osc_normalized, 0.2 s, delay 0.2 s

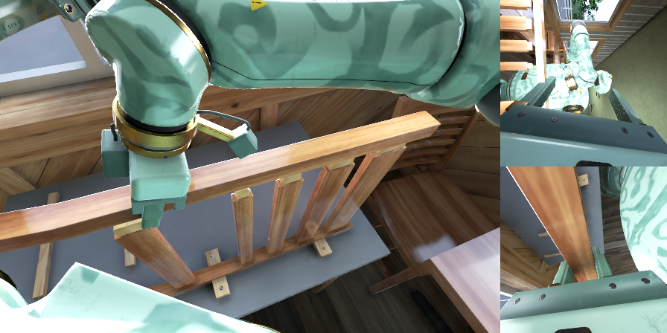R 224 189 1132, -21 29 -93, -80 -60 0, 34. L 409 291 1288, -43 -90 11, -15 19 97, 100. Base. Head 17 53. Camera 123 22 1409, 57 18 -80, 29 -96 0

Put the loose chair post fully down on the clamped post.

[-0.005, -0.002, -0.030, 0.000, 0.000, 0.000, 1.00, 0.000, 0.000, 0.000, 0.000, 0.000, 0.000, -0.82, 0.000, 0.000, 0.000, 0.000, 0.000]
